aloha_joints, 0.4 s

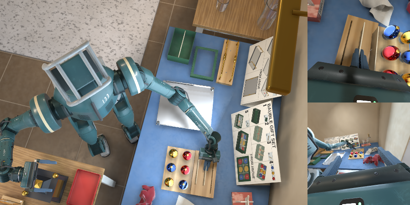R joints -29 41 52 128 -47 72 -58, 310 -300 406, 48 88 -7, 88 -48 6, 110. L joints 24 36 -7 60 -109 60 -59, 570 406 54, 54 -39 -75, -58 -81 1, 2. Torso joints 456. Base. Camera 623 63 1802, -29 14 -95, 44 90 0
[0.418, 0.633, -0.114, 1.039, -1.900, 1.052, -1.035, 0.02, -0.507, 0.723, 0.911, 2.231, -0.813, 1.252, -1.010, 1.00, 0.456, 0.000, 0.000, 0.000]

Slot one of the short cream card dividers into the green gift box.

[0.408, 0.663, -0.088, 1.140, -1.924, 1.112, -0.950, 0.00, -0.507, 0.723, 0.912, 2.231, -0.813, 1.252, -1.010, 1.00, 0.456, 0.000, 0.000, 0.000]
